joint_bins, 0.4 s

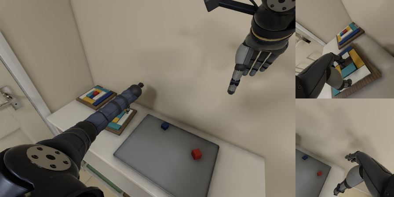R joints 114 9 -77 90 -103 100 -101, 506 55 1302, 0 0 -100, 100 0 0, 96, tips 15 -12 123, 21 106 124, 4 106 125, -13 107 122, -28 104 102. L joints 33 40 -19 67 5 -99 96, 528 560 874, -1 2 -100, 19 -98 -2, 47, tips 15 -16 124, 24 -78 126, 7 -78 126, -10 -41 65, -22 -40 58. Torso joints 770. Base. Camera 118 52 1492, 62 47 -63, 60 -80 0

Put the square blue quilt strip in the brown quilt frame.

128 128 128 128 128 128 128 255 128 128 128 128 128 128 128 128 128 128 128 128 128 128 128 115 133 121 163 135 142 103 125 128 128 128 128 128 128 128 128 128 128 128 130 128 128 128 128 128 128 128
